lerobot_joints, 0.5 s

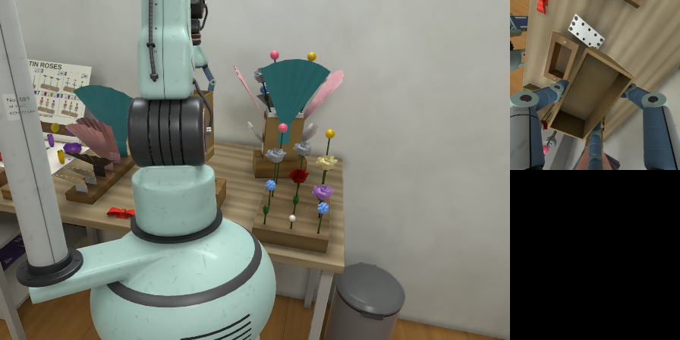R joints 23 18 99 1 60 18, 420 -188 223, -8 -1 -100, 74 -67 -6, 66, tips 0 -50 147, 31 19 146, -32 19 146. Torso joints 273. Base. Camera -608 153 570, 77 -43 -47, -45 -89 7
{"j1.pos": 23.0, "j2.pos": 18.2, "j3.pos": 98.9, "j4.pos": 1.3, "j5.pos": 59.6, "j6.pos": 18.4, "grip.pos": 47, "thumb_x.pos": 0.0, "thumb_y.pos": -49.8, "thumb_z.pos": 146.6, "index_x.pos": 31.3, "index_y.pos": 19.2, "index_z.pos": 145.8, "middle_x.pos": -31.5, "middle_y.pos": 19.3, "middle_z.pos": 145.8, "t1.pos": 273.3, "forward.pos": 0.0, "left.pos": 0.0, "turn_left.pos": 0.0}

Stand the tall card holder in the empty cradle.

{"j1.pos": 22.2, "j2.pos": -1.8, "j3.pos": 126.2, "j4.pos": -1.4, "j5.pos": 45.5, "j6.pos": 17.9, "grip.pos": 37, "thumb_x.pos": 0.0, "thumb_y.pos": -37.8, "thumb_z.pos": 145.0, "index_x.pos": 31.4, "index_y.pos": 12.4, "index_z.pos": 145.1, "middle_x.pos": -31.6, "middle_y.pos": 12.4, "middle_z.pos": 145.1, "t1.pos": 273.3, "forward.pos": 0.0, "left.pos": 0.0, "turn_left.pos": 0.0}
